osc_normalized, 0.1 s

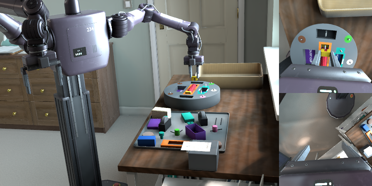R 398 -314 400, 0 0 -100, 0 100 0, 110. L 108 704 132, 0 0 -100, 85 53 0, 31. Base. Camera 1628 -737 778, -78 53 -33, 58 81 -9

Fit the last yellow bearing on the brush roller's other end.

[0.000, 0.000, 0.000, 0.000, 0.000, 0.000, -1.00, -0.005, 0.002, -0.033, 0.000, 0.000, 0.000, 1.00, 0.000, 0.000, 0.000]
